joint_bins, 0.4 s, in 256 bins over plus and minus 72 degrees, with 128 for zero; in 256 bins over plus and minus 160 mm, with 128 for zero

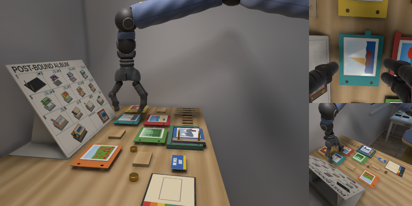R joints 116 38 -128 85 -71 22 -65, 872 -364 63, 0 0 -100, -94 -34 0, 83, tips 0 -54 177, 15 53 178, -15 52 178. Torso joints 594. Base. Camera 347 365 295, 46 -85 -23, -88 -48 -1

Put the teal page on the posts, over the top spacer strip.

125 128 128 129 130 125 128 139 128 128 128 128 128 128 128 128 128 128 128 128 128
